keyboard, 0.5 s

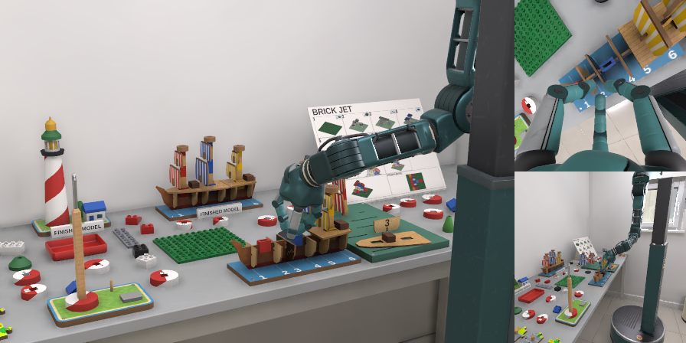R 77 485 1379, -16 91 37, 76 36 -55, 16, tips 0 -17 152, 14 8 152, -14 8 152. Base. Camera 1342, 0 25 97, 100 -1 0

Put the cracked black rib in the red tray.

> d3 f12 s4 i1 q5 l1
